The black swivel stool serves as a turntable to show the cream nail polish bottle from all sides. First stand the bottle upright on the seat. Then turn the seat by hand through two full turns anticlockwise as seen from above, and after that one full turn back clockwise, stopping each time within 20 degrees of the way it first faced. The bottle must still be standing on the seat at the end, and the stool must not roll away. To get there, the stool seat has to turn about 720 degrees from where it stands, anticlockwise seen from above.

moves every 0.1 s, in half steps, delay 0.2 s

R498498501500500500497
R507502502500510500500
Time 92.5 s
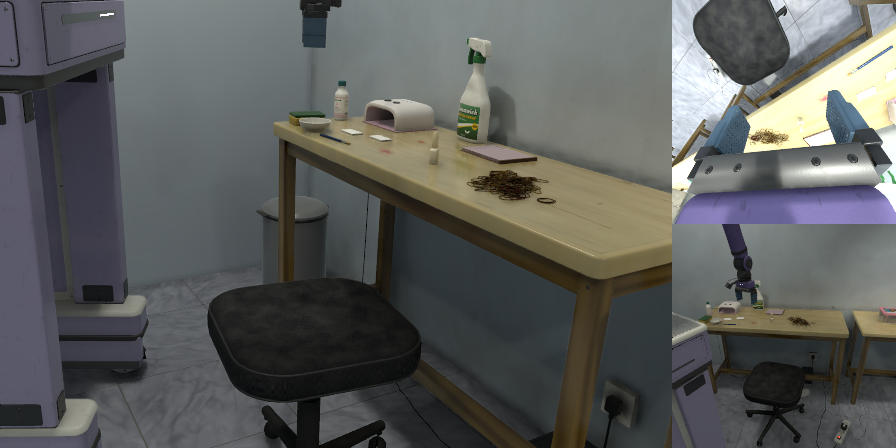C519 R491526569499600500495500600094e450380567

R522506502500526497495
R543514506500540497500
R564522510500550500495
R580528513500556500500
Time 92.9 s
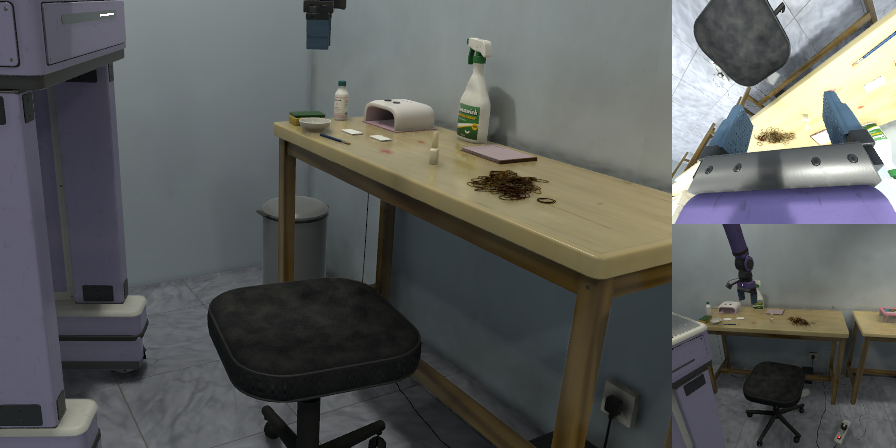C519 R494527570500600500508500600086e451381568

R588530514500562500494
R592534513500566497500
R591536511500568497494
R590538513502570499500
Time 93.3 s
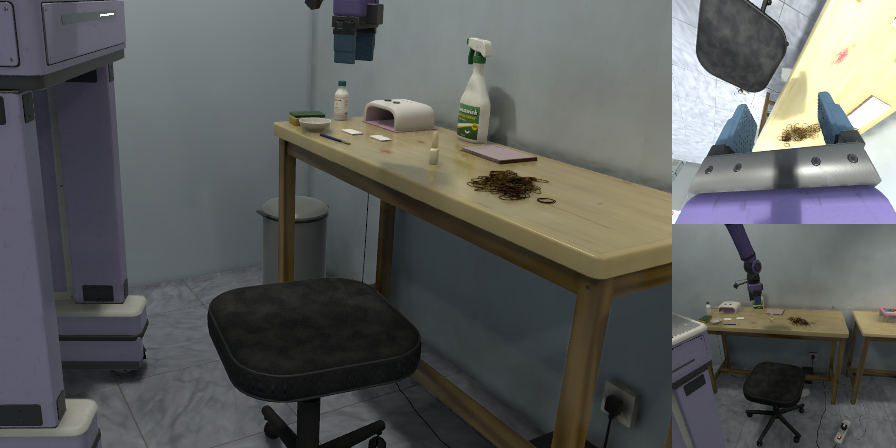C519 R512534572499600500550500587075e458392575

R588542514500570500495
R585546514500568500500
R582552513500566497495
R574556510500562497500
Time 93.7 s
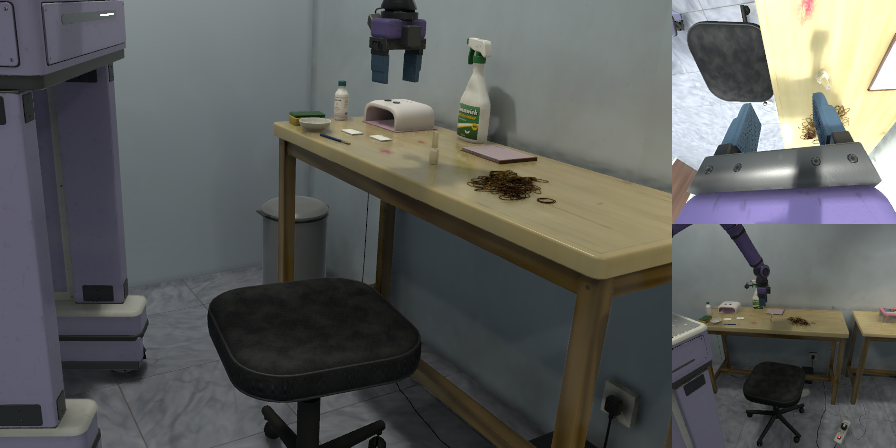C519 R532544575499600500587501549064e466410584

R564558510502558499497
R549552507502552499500
R531540503499544498500
R516522500499528498500
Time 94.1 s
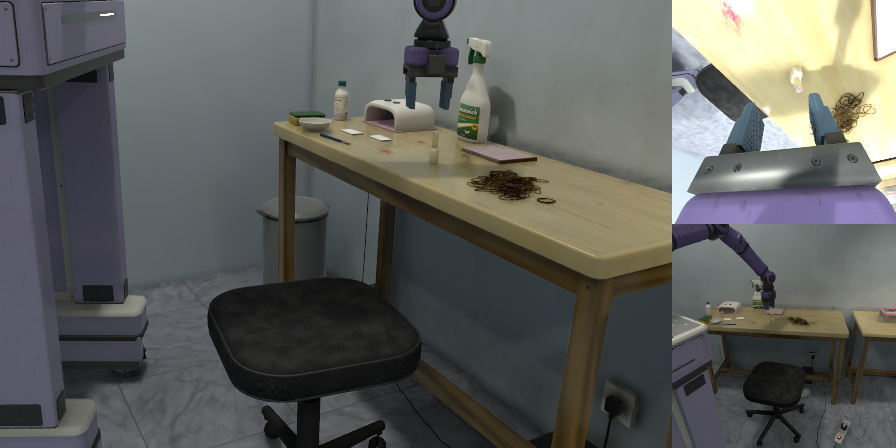C519 R548556577499600500600501505056e471433589

R503508500500512500500
hold
hold
R500498500
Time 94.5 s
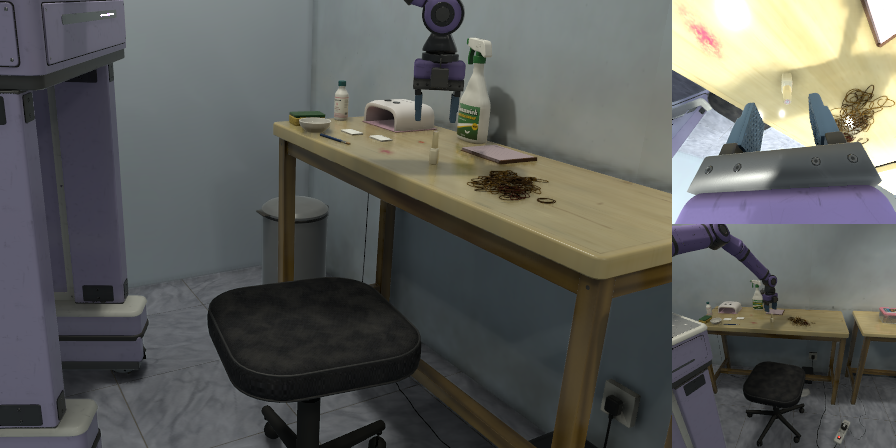C519 R551561578499600500599501487056e472443590

hold
R499500498500502497495
R499510498500508497500
R500524497500516500489
R501540494500522500500
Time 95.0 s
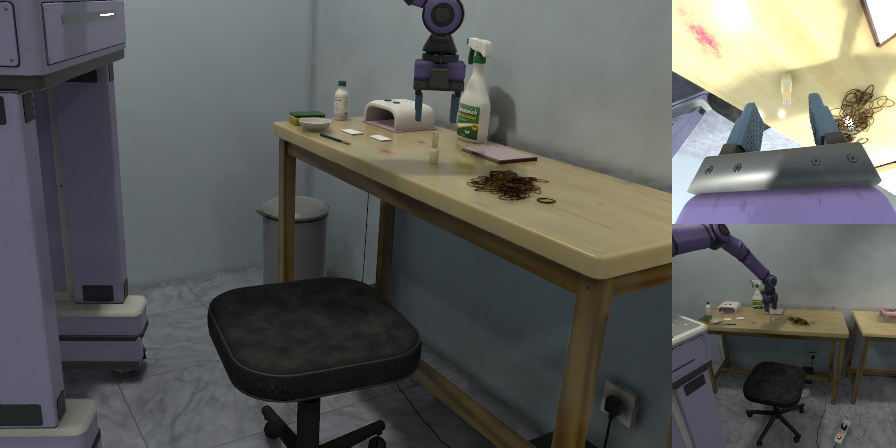C519 R551561578500600500599500487056e472443590

R501550492500524500497
R501550494500520500500
R500542497500514500500
R499532498500508500500
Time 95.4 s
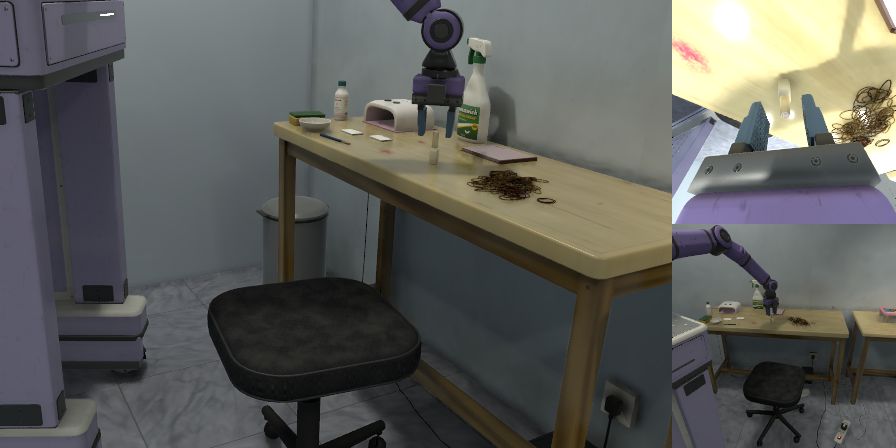C519 R552569577500600500596500472042e473452589

R499522498
R498510501
hold
R498496501502500499470
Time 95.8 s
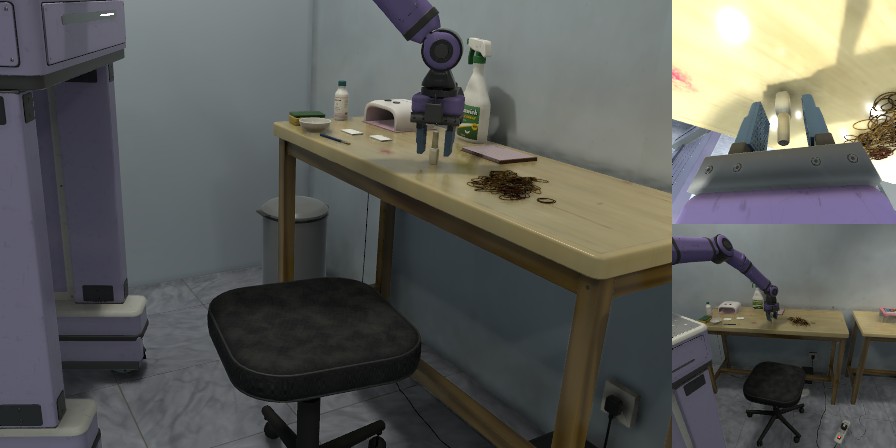C519 R552577576500600500594500466042e473460588

hold
hold
R499498498
hold
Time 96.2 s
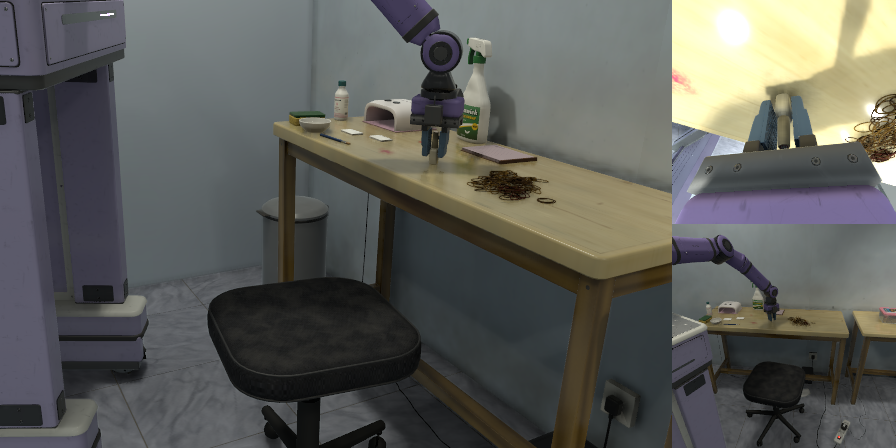C519 R552578576500600500594500466016e473460588

R499498498499500498494
hold
R498498501500500500500
hold
hold
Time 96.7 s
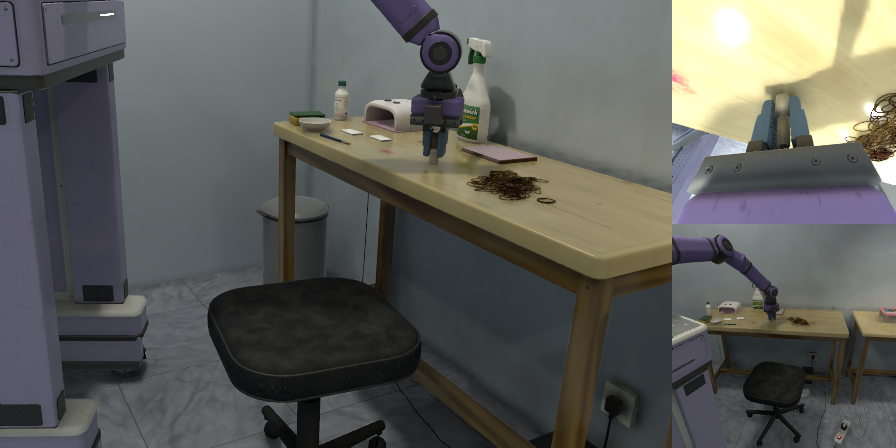C519 R552578576500600500594500466016e473460588

hold
hold
R497496500
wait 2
R498494501
R498480501
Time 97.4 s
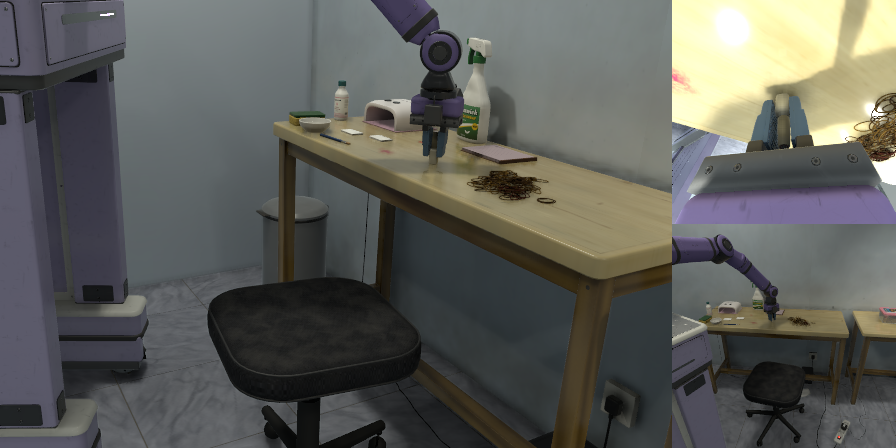C519 R552577576500600500594500466016e473459588

R496462498
R485442491
R471432483
R447444466500506500500
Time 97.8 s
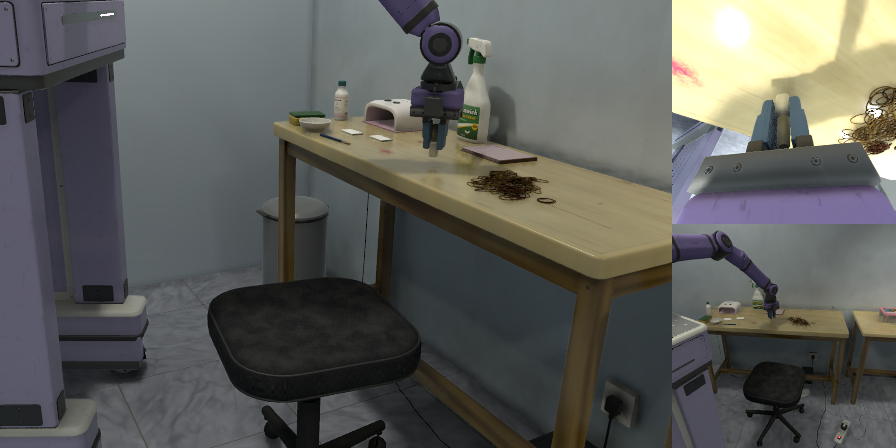C519 R551572576500600500594500466016e473455589

R424466453498510501500
R415484448498514501500
R412494445500516500500
R411500443501518502500
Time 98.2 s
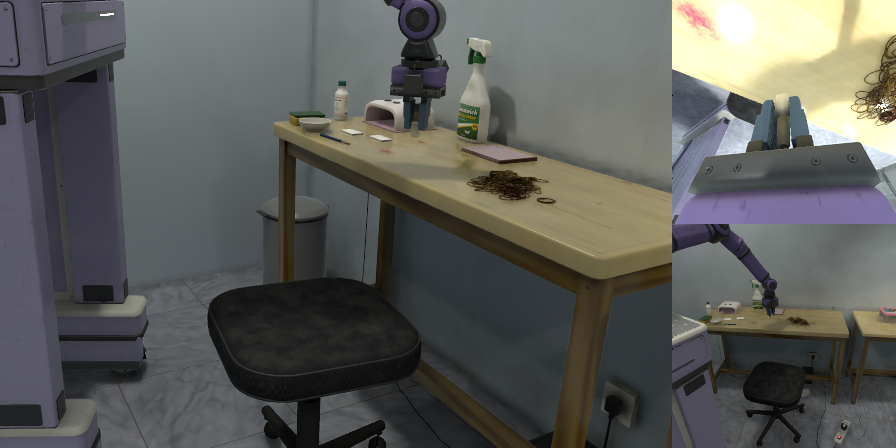C519 R539562568501600500592499461016e472436589

R412498445501518502500
R411498446500520500500
R409498445500522500500
R411498443500524500500
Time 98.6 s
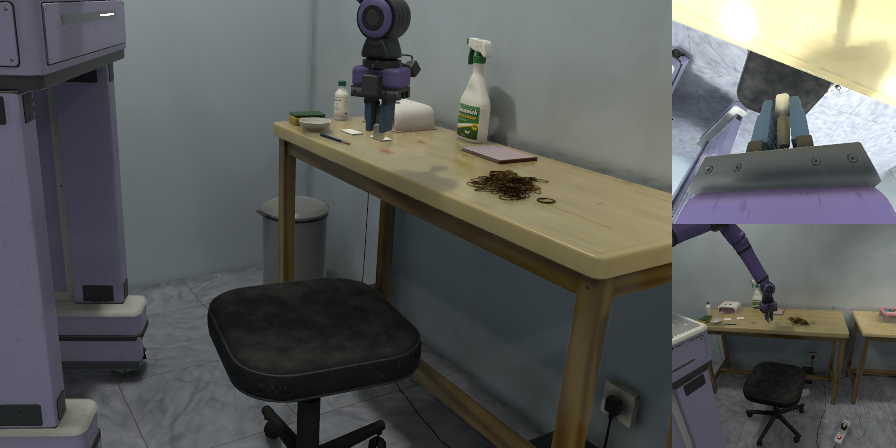C519 R522562558500600500587500451016e471424582

R414498444500524500500
R411500443500524503500
R412502445501526502500
R413508446500526500500
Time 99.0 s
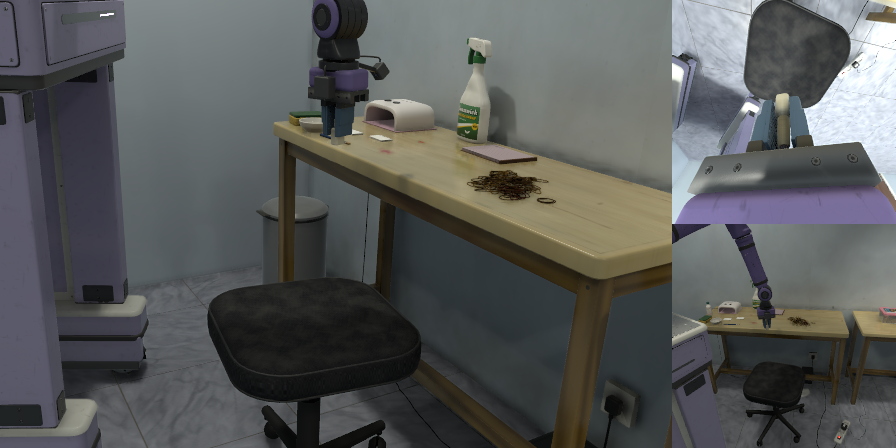C519 R500562544501600500575499434016e470415568

R412514445500526500500
R413528446500526500500
R419538450500524500500
R425552455501524502500
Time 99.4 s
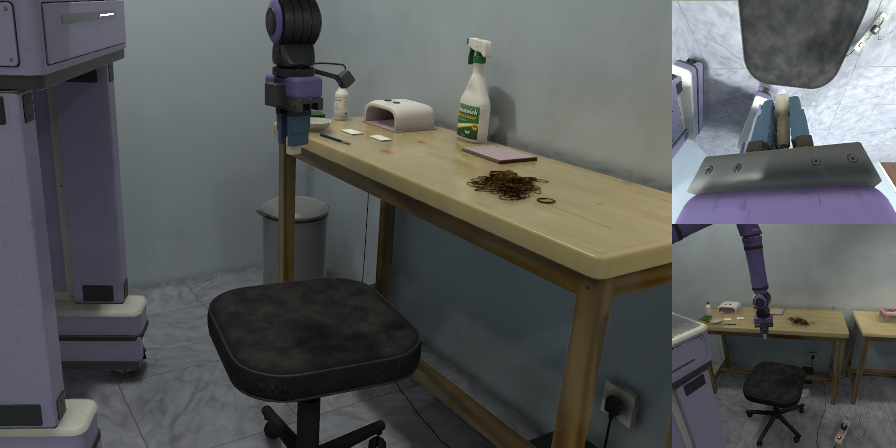C519 R481565532500600500561500421016e468412545

R436564459500524500500
R445578467500524500500
R459588474500524500500
R471594483500522500500
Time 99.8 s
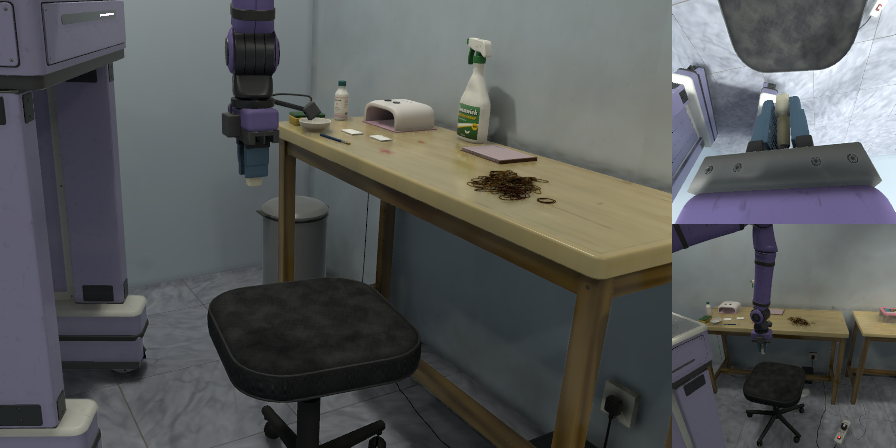C519 R466578523500600500546500411016e462422512

R480596488499520498500
R488600494500520497500
R495598497502518499500
R497598500500516500500
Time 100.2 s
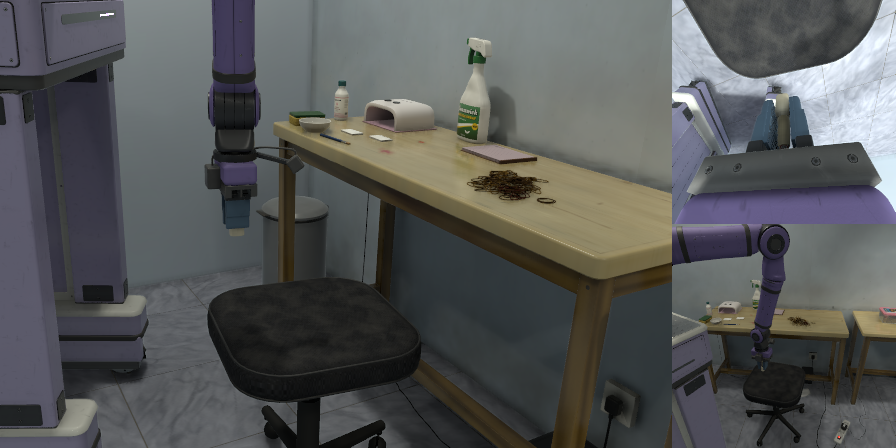C519 R461599519500600500530500405016e457445495

R498598501499514498500
R498592501499508498500
R499582498500504500500
R500560500
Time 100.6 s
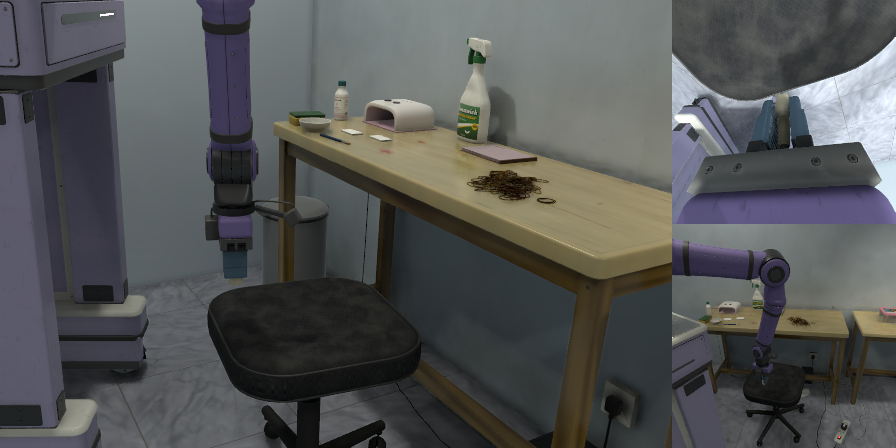C519 R460619519500600500520500402016e454468492

R500540500
R500518500
hold
hold
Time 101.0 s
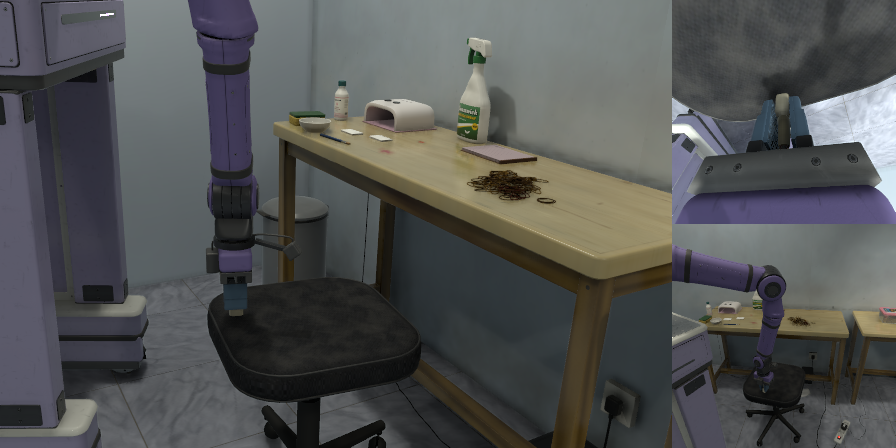C519 R460633519500600500518500402016e453482495

hold
R501506504
R502516506
R502520506
R502516506499500498500
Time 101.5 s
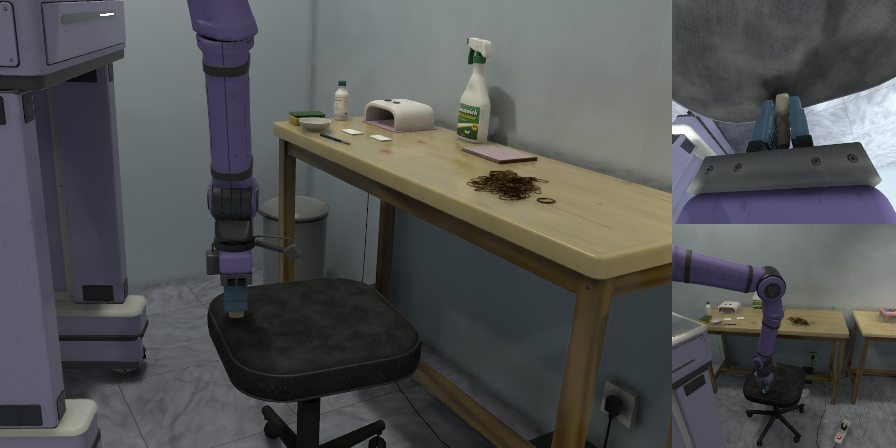C519 R461635519500600500518500402016e453483496

R501510504
hold
hold
R500504503
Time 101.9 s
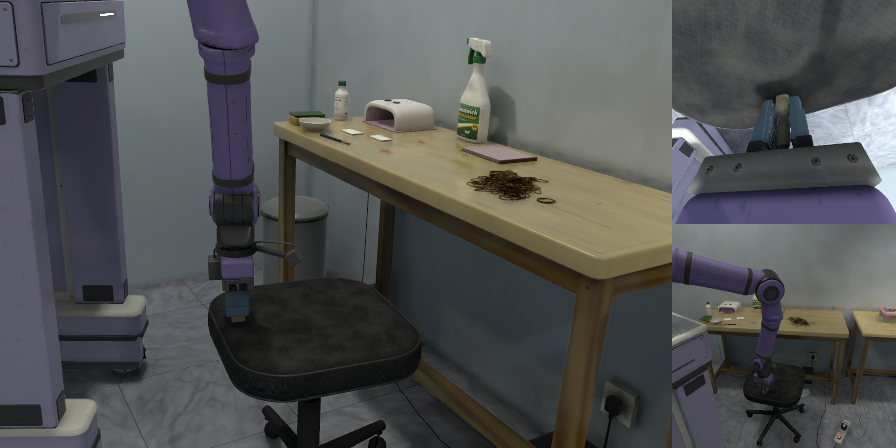C519 R461637520500600500518500402016e453486497

R500500503500500500534
hold
hold
hold
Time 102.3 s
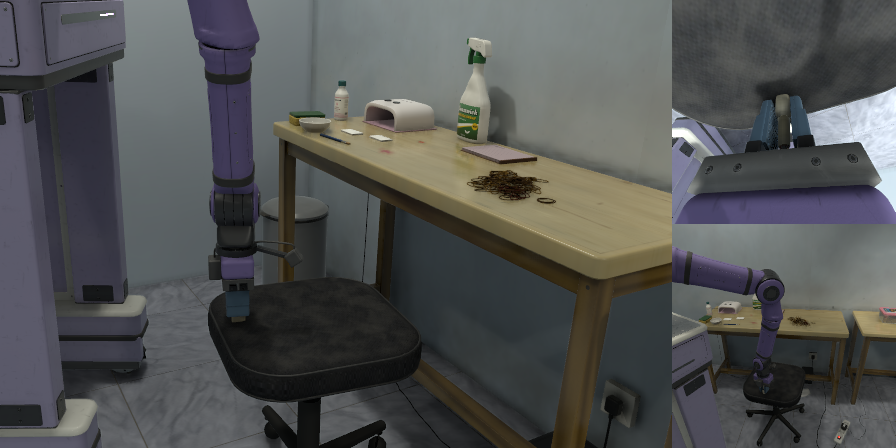C519 R461637520500600500518500402029e453486498

hold
hold
R512494503502500499540
R531490506500500500540
R552488510500500500540
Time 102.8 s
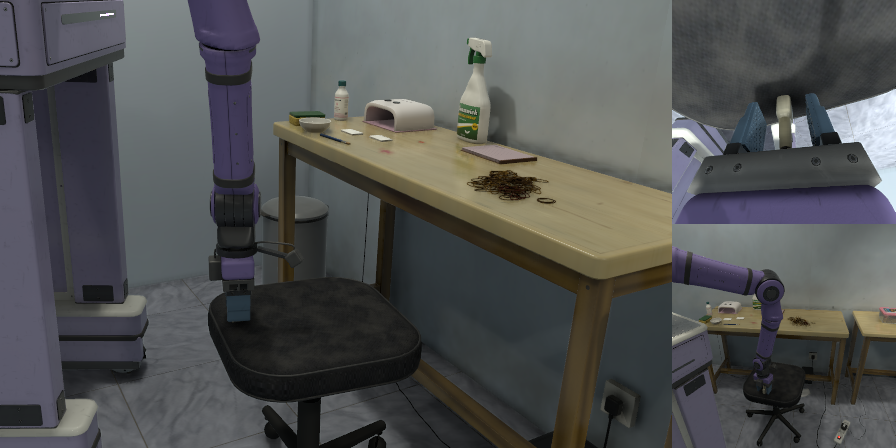C519 R461638520500600500518500402050e453486498

R565488514500500500540
R569490516500500500540
R572492516500500500533
R577494515e547510670
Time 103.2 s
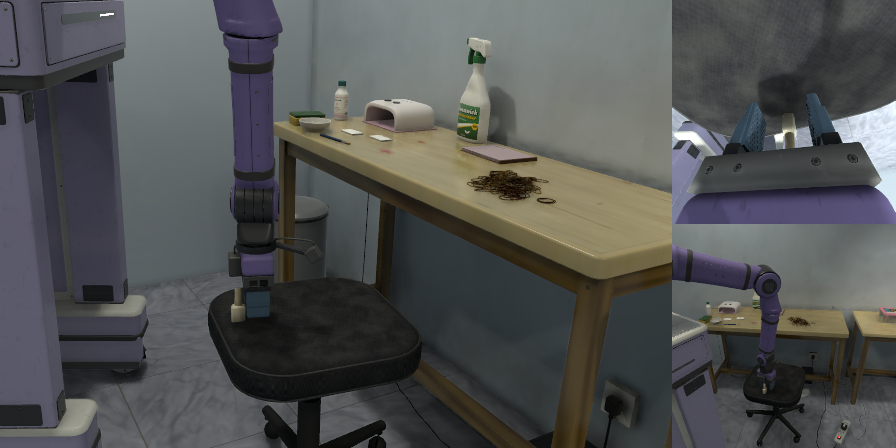C519 R469636522500600500518500402051e462483510

R579496519499500498500e523524643
R558506512e506534600
R537518511e496540562
R517524505e491540530
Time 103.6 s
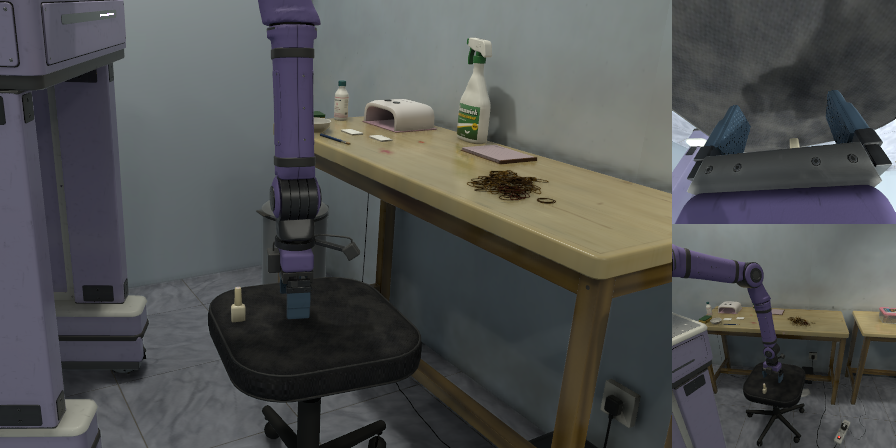C519 R487635525500600500517500402094e472484544

R506524501e490534513
R502522499e491530505
R499522498e490528503
R500514500e494520502
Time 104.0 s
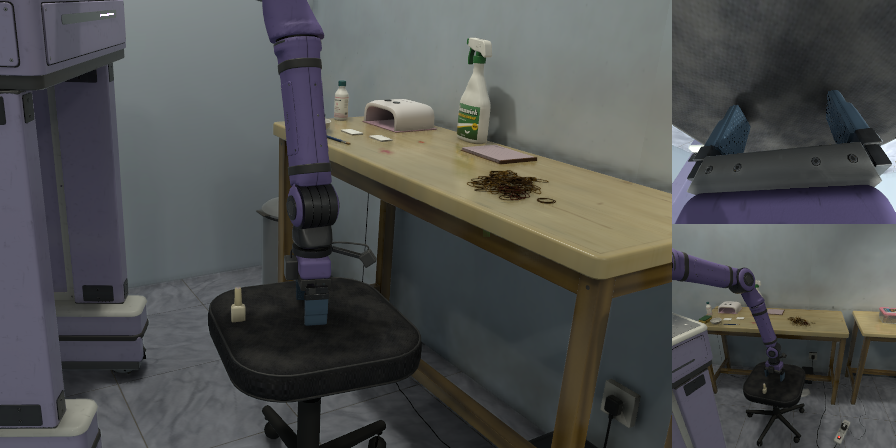C519 R493640526500600500518500402094e470492553

Re494516502
hold
R497512503500500497500
hold
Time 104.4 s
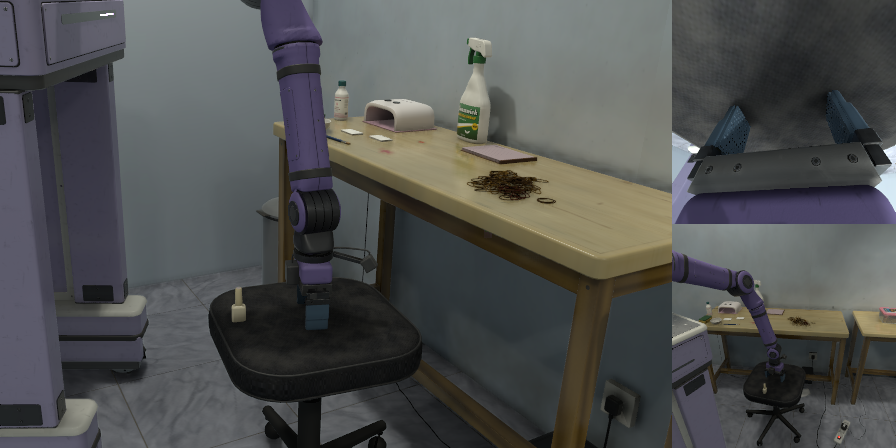C519 R493642526499600500518500402094e469494554

hold
R498520501499498498500
R498524501500494500500
R496526501500484497500
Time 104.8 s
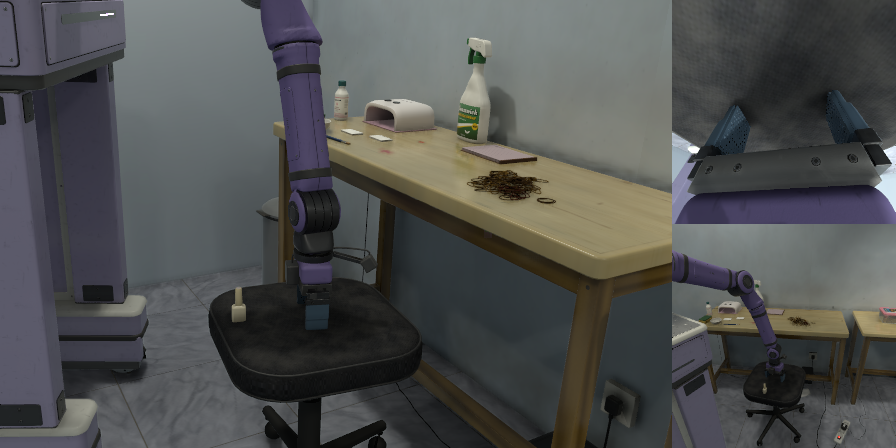C519 R493642526499600500518500402094e469494554

R493526501499474498500
R491526502500460500500
R491526502500450497500
R491526502499446498500
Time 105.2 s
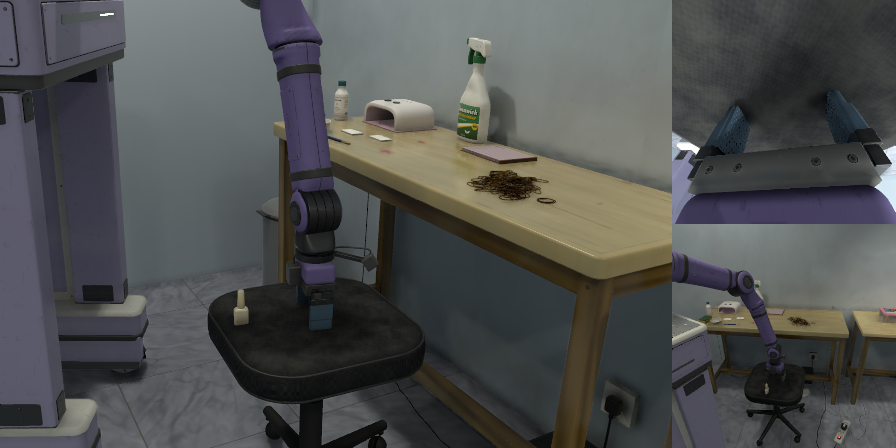C519 R494642526499600500528500404094e469495554

R493526501499446498500
R493526501500446497500
R492526499499446498500
R493526501499446498500
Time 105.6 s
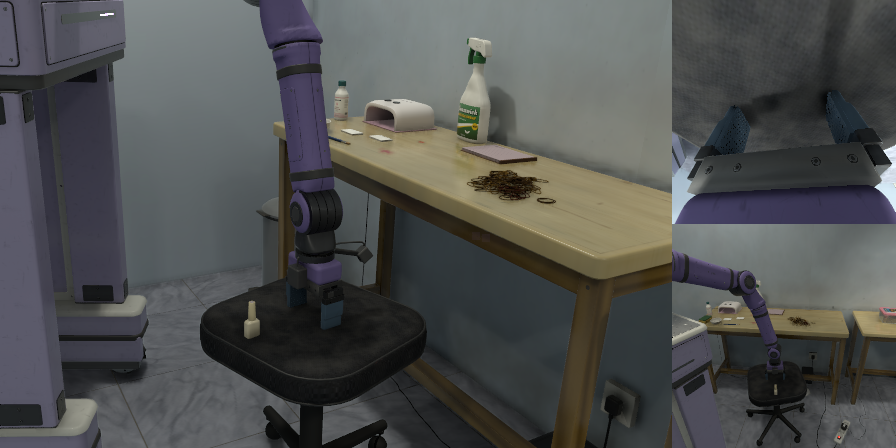C519 R494642526499600500564501423093e469493550

R491526502499446498500
R491526502499446498500
R491526502499446498500
R491526502499446498500
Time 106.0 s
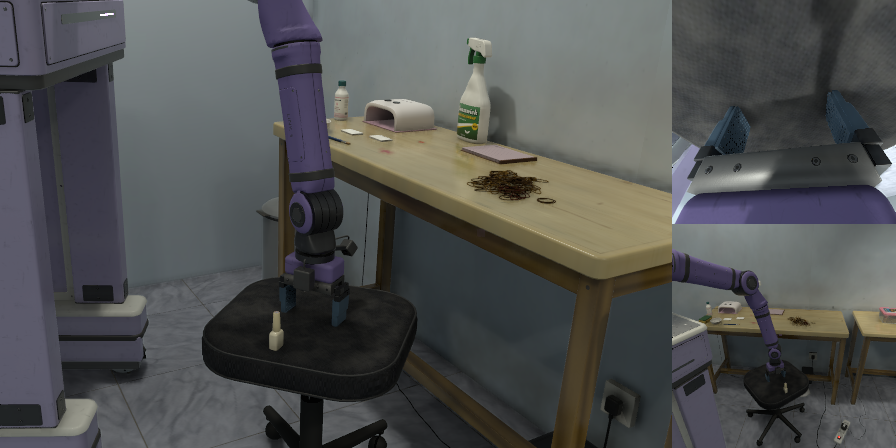C519 R494642526499600500588501453094e469493546

R491526502499446498500
R491526502499446498500
R491526502499446498500
R491526502499446498500
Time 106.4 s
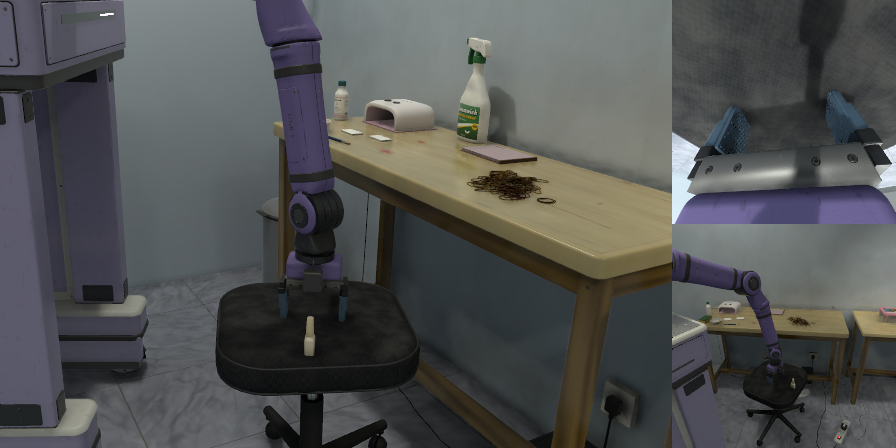C519 R494642526499600500600501500093e469492542

R493526503499446498500
R491526505499446498500
R491526505499446498500
R490526503499446498500
